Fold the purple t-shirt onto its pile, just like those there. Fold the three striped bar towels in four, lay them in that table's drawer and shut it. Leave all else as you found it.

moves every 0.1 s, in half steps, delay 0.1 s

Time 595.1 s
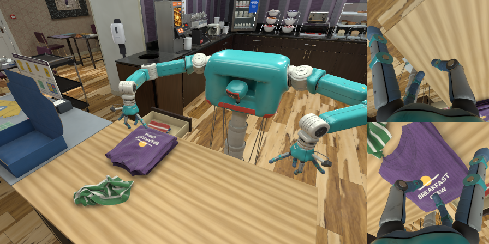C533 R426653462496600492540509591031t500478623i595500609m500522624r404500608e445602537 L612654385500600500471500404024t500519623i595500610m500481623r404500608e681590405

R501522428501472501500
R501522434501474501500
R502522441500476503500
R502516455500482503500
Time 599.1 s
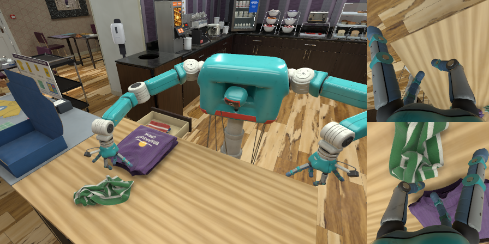C533 R409674413497600495518506598020t500483623i595500610m500517623r403500608e439610481 L623654372500600500488501401024t500519623i595500610m500481623r404500608e687590403

R485540513502510499500i502500498
R492540506
R497536502
R500528503i503500497
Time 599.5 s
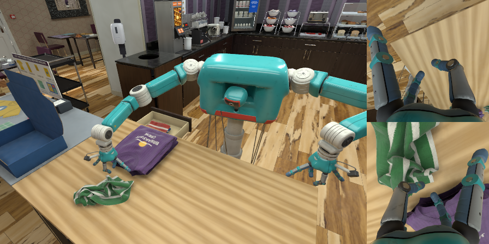C533 R407683414497600496522505597021t500483623i594500611m500517623r404500608e442614479 L623654372500600500488501401024t500519623i595500610m500481623r404500608e687590403

R500520503i503500497
R500510503
hold
hold
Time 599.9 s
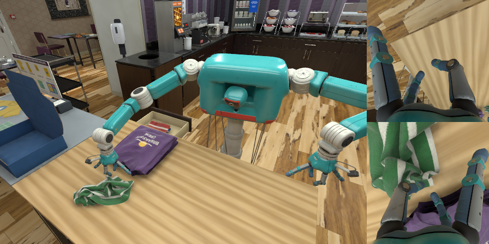C533 R407686414497600496522505597021t500483623i594500610m500517623r404500608e442615478 L623654372500600500488501401024t500519623i595500610m500481623r404500608e687590403

R501496502
Rt500501500i502500498m500499500
R502502503501496502500i503500497
R506506505503488500500
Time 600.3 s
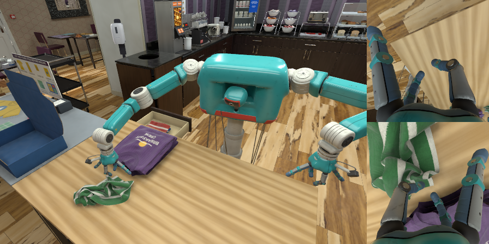C533 R407686414497600496521505598019t500483623i594500611m500516623r404500608e442616479 L623654372500600500488501401024t500519623i595500610m500481623r404500608e687590403

R509512506502482499500t500501500
R508516504502480499500
R505518504503486500500
R503516500500492500500
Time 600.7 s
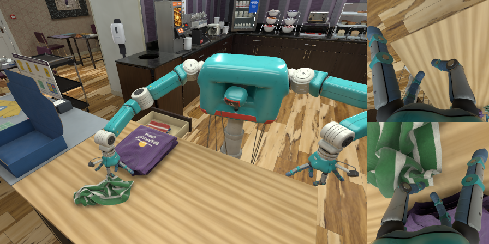C533 R408690415498600498509502600018t500484623i594500611m500516623r404500608e444617478 L623654372500600500488501401024t500519623i595500610m500481623r404500608e687590403

R500514497
R500514497500500500500
R500510497
R500506497
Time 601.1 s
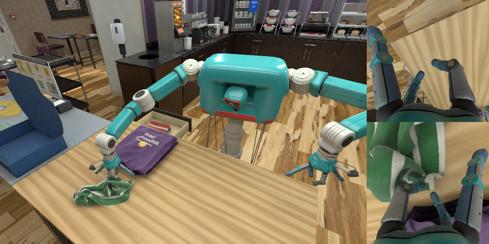C533 R409694414498600498507503600018t500484623i594500611m500516623r404500608e446619475 L623654372500600500488501401024t500519623i595500610m500481623r404500608e687590403

hold
R498498501
R500498503
hold
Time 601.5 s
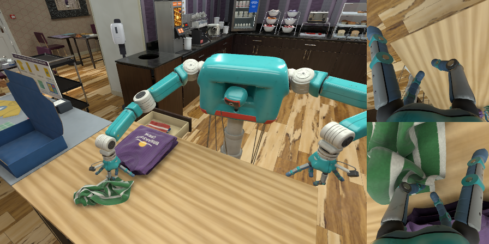C533 R408694414498600498507503600018t500484623i594500611m500516623r404500608e446619474 L623654372500600500488501401024t500519623i595500610m500481623r404500608e687590403

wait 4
R501496502
hold
hold
R500500500
R499502498
R500504497
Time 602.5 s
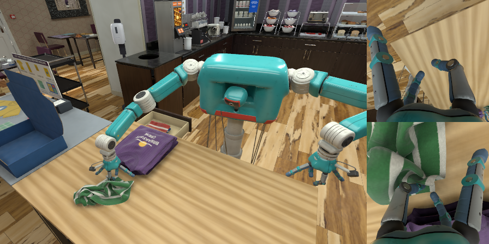C533 R408695414498600498507503600018t500484623i594500611m500516623r404500608e447619473 L623654372500600500488501401024t500519623i595500610m500481623r404500608e687590403

R502504499
R500504500
R500504500
hold
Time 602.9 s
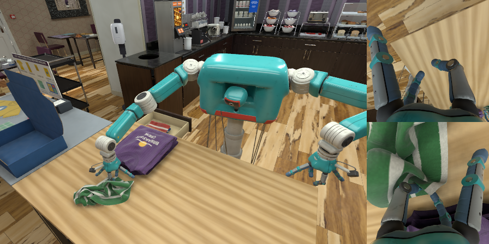C533 R408696413498600497507503600018t500484623i594500611m500516623r404500608e448620471 L623654372500600500488501401024t500519623i595500610m500481623r404500608e687590403

hold
R498498501
hold
hold
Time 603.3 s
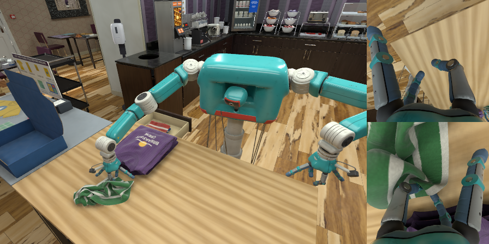C533 R408696413498600497507503600018t500484623i594500611m500516623r404500608e449620471 L623654372500600500488501401024t500519623i595500610m500481623r404500608e687590403

hold
R501498502
R501500502
R501502502
R501504502
hold
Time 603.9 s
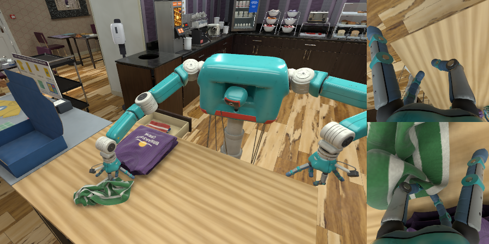C533 R408697413497600497507503600017t500484623i594500611m500515623r404500608e450620470 L623654372500600500488501401024t500519623i595500610m500481623r404500608e687590403

Rm500501501
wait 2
R501504502t500499500
Rm500502502
hold
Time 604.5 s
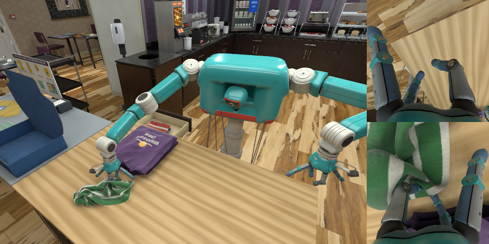C533 R408697413497600498507503600017t500484623i594500611m500515623r404500608e450620470 L623654372500600500488500401024t500519623i595500610m500481623r404500608e687590403

hold
R501504502t500505500i502500498m500497501
Rm500496501
Rt500505500m500496501
Rt500505500m500496501
Rt500505500i503500497m500496501
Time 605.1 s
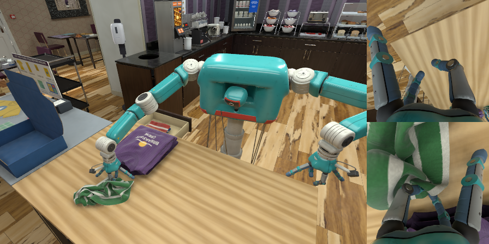C533 R408697413497600497507503600007t500489623i593500611m500510623r404500608e450620470 L623654372500600500488500401024t500519623i595500610m500481623r404500608e687590403

Rt500505500m500496501
Rt500505500m500496500
Rt500505500m500494503
Rt500503499m500496501
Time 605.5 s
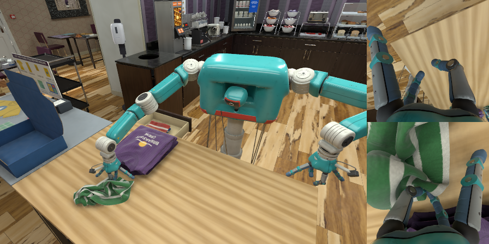C533 R408697413497600497507503600000t500493624i593500612m500505624r404500608e450620470 L623654372500600500488500401024t500519623i595500610m500481623r404500608e687590403

R501506502t500513492i502500498m500484488r502500502
R501506502t500522485i499500500m500471476r505500504
Rt500527480i497500502m500465468r505500504
Ri496500503r505500504
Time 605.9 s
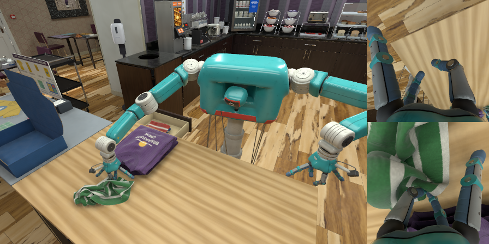C533 R408696413497600497507503600000t500496623i590500614m500503624r407500611e449620470 L623654372500600500488501401024t500519623i595500610m500481623r404500608e687590403

Rt500524481i497500502r505500504
Rr505500504
Ri499500500r506500504
Rr506500504
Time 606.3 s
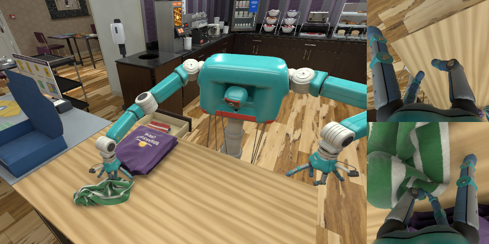C533 R408696413497600497507503600000t500497623i583500619m500503625r412500615e449620470 L623654372500600500488500401024t500519623i595500610m500481623r404500608e687590403

R502506503r505500503
Rr505500503
R502504503
Rr503500502
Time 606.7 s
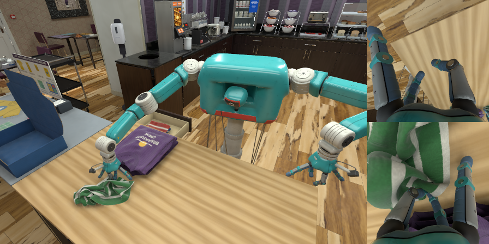C533 R408696413497600497507503600000t500497623i581500620m500503625r418500619e449620470 L623654372500600500488500401024t500519623i595500610m500481623r404500608e687590403

hold
hold
Rr500500499
Rr499500499
Rr500500499
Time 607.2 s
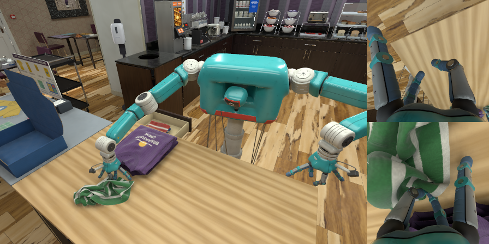C533 R408696413497600497507503600000t500497623i581500620m500504625r420500620e449620470 L623654372500600500488500401024t500519623i595500610m500481623r404500608e687590403

Rr503500501
hold
Rr503500502
R502502503
R504494502
R504484499
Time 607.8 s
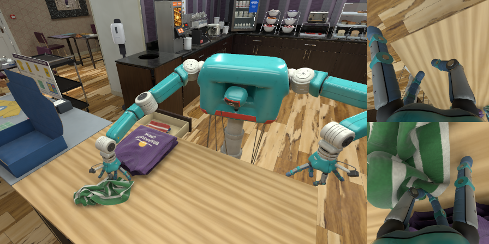C533 R408696413498600497507503600000t500498622i581500620m500504625r424500622e449619471 L623654372500600500488501401024t500519623i595500610m500481623r404500608e687590403

R503472498499498498500t500523482
R504464495
R504460495r500500499
R506460495498498501500m500463467
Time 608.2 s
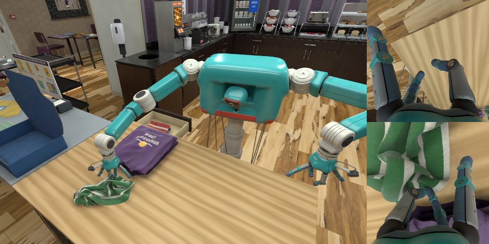C533 R409690412498600497506503600000t500499622i581500620m500505625r425500622e446617473 L623654372500600500488501401024t500519623i595500610m500481623r404500608e687590403

R505462496497498502500t500522483r501500500
R505462496496498501500t500516489i505500497m500472477r498500499
R505462496496498501500i506500496r497500499
R505462496497498502500t500513491i503500498m500477481r501500500
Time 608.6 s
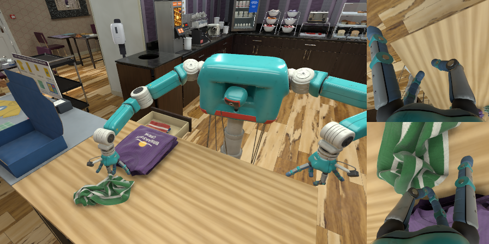C533 R410682411497600494505506600000t500498622i583500619m500505625r423500621e442613478 L623654372500600500488501401024t500519623i595500610m500481623r404500608e687590403

R505466496498498501500t500508494i498500501m500484488r506500503
R505468496498498501500t500504497i497500502m500490493
R506474498497498500500t500500499i502500498m500495497r501500500
R503482500t500501498i507500495m500495496r493500497
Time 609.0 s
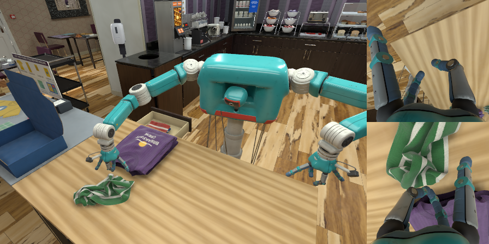C533 R411676410496600493503507600000t500496623i580500621m500505624r428500623e440611480 L623654372500600501488501401024t500519623i595500610m500481623r404500608e687590403

R501490502i509500494r490500495
Ri509500494m500495497r490500495
Rr493500496
Ri505500496r495500497
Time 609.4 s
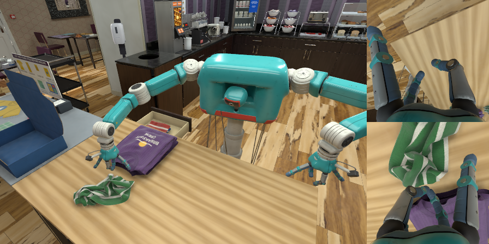C533 R411675410497600493503508600000t500496622i587500616m500506623r418500618e440610480 L623654372500600500488501401024t500519623i595500610m500481623r404500608e687590403

R501500502t500501499m500496497
R498506504t500496500i504500497m500502499r495500497
R496514508t500486501i506500495m500512500r492500495
R495520511500500497500t500482501m500518501r491500493
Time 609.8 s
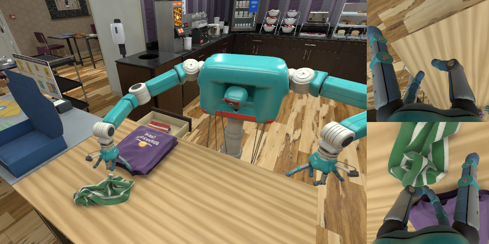C533 R411676410497600492503508600000t500493622i588500615m500507623r413500616e440611480 L623654372500600500488501401024t500519623i595500610m500481623r404500608e687590403

R495526514501500494500r492500494
R495528511i504500497
R496528508500500497500t500498500m500503500
R496528505500500497500i503500498
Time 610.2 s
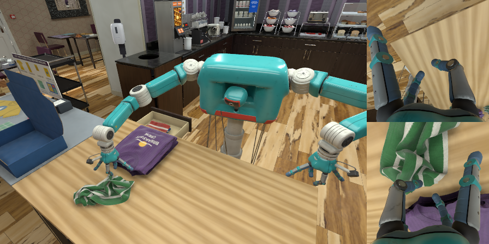C533 R410683412500600493503507600032t500477623i591500613m500523624r405500610e441614479 L623654372500600500488501401024t500519623i595500610m500481623r404500608e687590403

R496528505t500501500i503500497
R497528502i504500497
R498528501m500499500
R499526498
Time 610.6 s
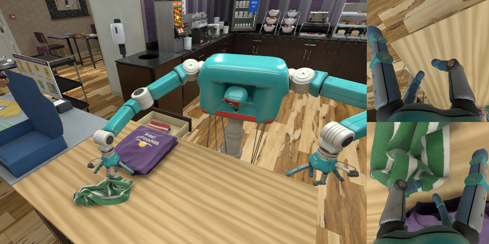C533 R409690413501600493503507600031t500478623i595500610m500522624r405500610e444617476 L623654372500600500488501401024t500519623i595500610m500481623r404500608e687590403

R500522497t500501501
R500514497i501500499
R499508498
R500504500
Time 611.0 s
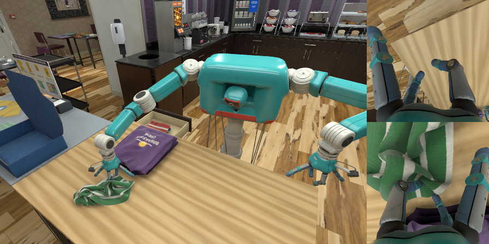C533 R409694412501600493503507600030t500479623i596500609m500522624r405500610e447619473 L623654372500600500488501401024t500519623i595500610m500481623r404500608e687590403

hold
R501498502
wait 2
R500500500502500499500
R500502500503500498500
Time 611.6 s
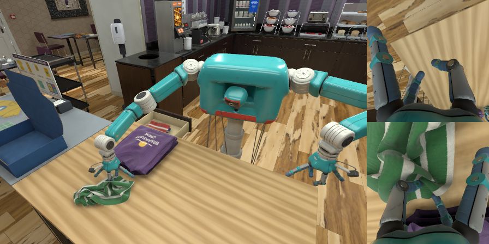C533 R409694412501600493503507600029t500479624i596500608m500522624r405500610e448619471 L623654372500600500488501401024t500519623i595500610m500481623r404500608e687590403

R500504500503500498500
R501504502503500498500
R502502503503500498500
R504498502
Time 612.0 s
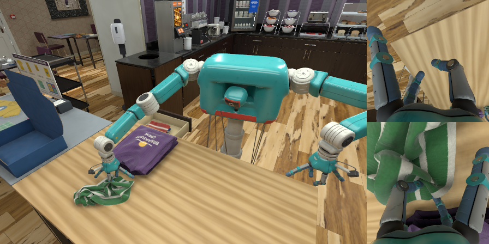C533 R409696412503600496503504600029t500479624i596500608m500522624r405500610e454618463 L623654372500600500488501401024t500519623i595500610m500481623r404500608e687590403

hold
hold
hold
hold
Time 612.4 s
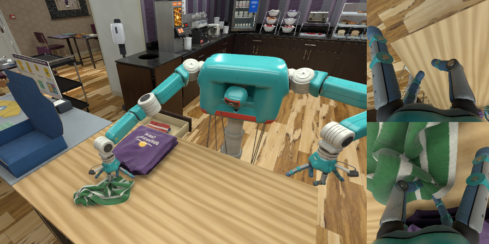C533 R409696412503600496503503600029t500479624i596500608m500522624r405500610e455618463 L623654372500600500488501401024t500519623i595500610m500481623r404500608e687590403

R500498503
R500500503
R501502502
R503500500
R504500502
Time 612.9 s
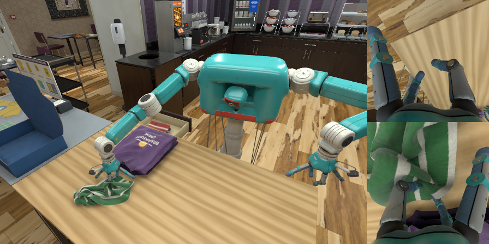C533 R409696412503600496503504600029t500479624i596500608m500521623r405500610e455618462 L623654372500600500488501401024t500519623i595500610m500481623r404500608e687590403

R502502503
hold
Rm500501500
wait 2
Rt500502500m500499501
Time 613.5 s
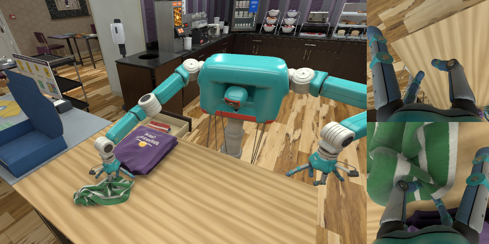C533 R409697412503600497503503600028t500479624i596500608m500520622r405500610e455618463 L623654372500600500488501401024t500519623i595500610m500481623r404500608e687590403

Rt500512499m500494501
Rt500512499
Rt500514497m500492499
Rt500513496m500491498
Rm500491497
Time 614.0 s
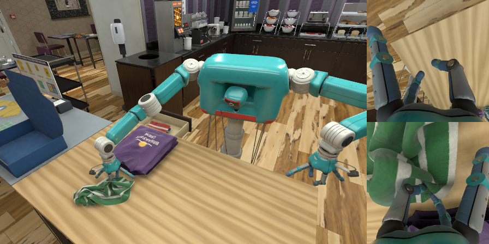C533 R409697412503600497503503600006t500493622i596500608m500513622r405500610e455618463 L623654372500600500488501401024t500519623i595500610m500481623r404500608e687590403

Rm500491497
Rm500490496
hold
Rt500504497m500489495
hold
Rm500490495
hold
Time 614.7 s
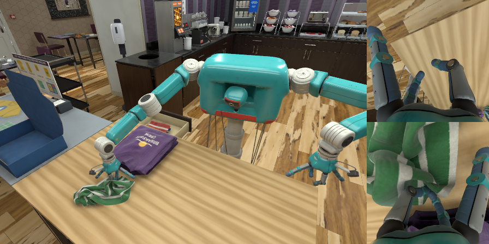C533 R409697412503600496503503600000t500496621i596500608m500509622r405500610e455618463 L623654372500600500488501401024t500519623i595500610m500481623r404500608e687590403

R500496500
R499488498
R498478497e485494511
R498464497501500502500e469492529
R500458500e461490538
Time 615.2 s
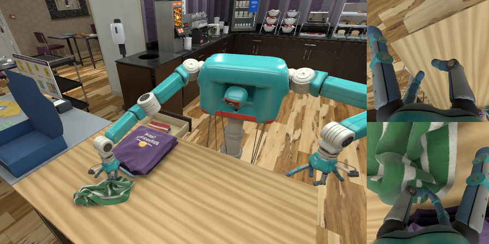C533 R409693411502600497503503600000t500496621i596500608m500509622r405500610e452617466 L623654372500600501488501401024t500519623i595500610m500481623r404500608e687590403

R502454499500502503500
R503456500498502504500
R504454499496500505500
R504456499496500505500
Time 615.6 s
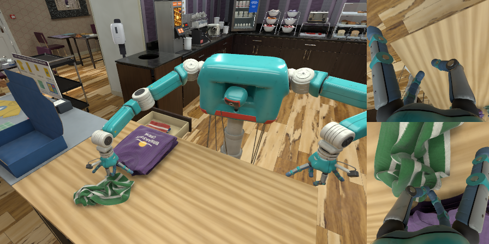C533 R409684411499600496504504600000t500496621i596500608m500509622r405500610e444614475 L623654372500600501488501401024t500519623i595500610m500481623r404500608e687590403

R504460499495500504500
R506464498495500504500
R506470498
R504478499497500502500
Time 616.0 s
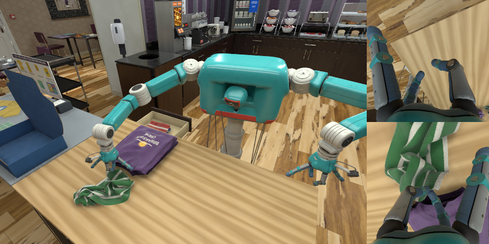C533 R410677410497600493504507600000t500496621i596500608m500509622r405500610e440611479 L623654372500600500488501401024t500519623i595500610m500481623r404500608e687590403

hold
hold
hold
hold
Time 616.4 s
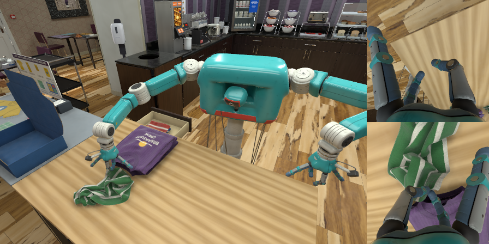C533 R410676410496600492504508600000t500496621i596500608m500509622r405500610e440610480 L623654372500600500488501401024t500519623i595500610m500481623r404500608e687590403

hold
hold
hold
hold
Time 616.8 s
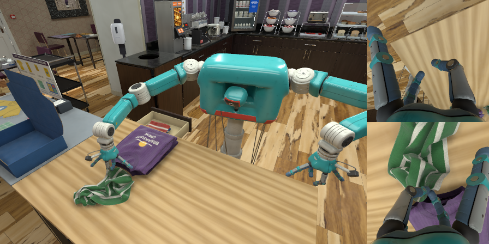C533 R410676410496600492504508600000t500496621i596500608m500509622r405500610e440610480 L623654372500600500488501401024t500519623i595500610m500481623r404500608e687590403

hold
hold
R500478497500498503500
R500456493
R502438489497496502500
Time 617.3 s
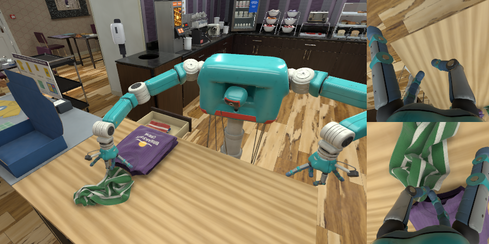C533 R410671409495600492503508600000t500496621i596500608m500509622r405500610e439608480 L623654372500600500488501401024t500519623i595500610m500481623r404500608e687590403

R503430488497494502500
R505426486497494502500
R508426487495496504500
R511426487495494504500
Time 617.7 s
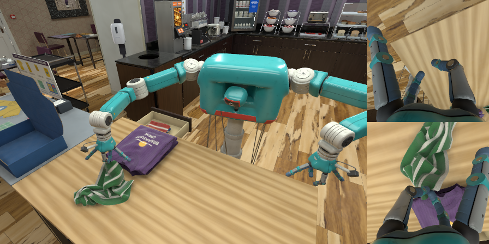C533 R411657406493599489499511599000t500496621i596500608m500509622r405500610e438602481 L623654372500600500488501401024t500519623i595500610m500481623r404500608e687590403

R511426487497494502500
R513428488497494502500
R516428488495494504500
R519428492494494505500
